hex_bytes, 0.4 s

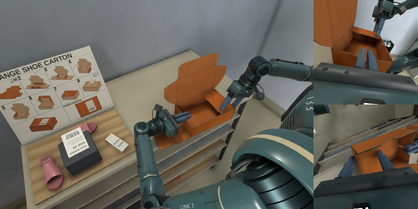R 282 629 554, -39 91 -15, -81 -42 -42, 62. L 102 634 517, 89 11 45, 45 -2 -89, 7. Base. Camera 696, -3 73 68, 100 4 0

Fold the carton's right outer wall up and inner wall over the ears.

8167C38D3B9474C7C9863800800800800800800EC4800800800
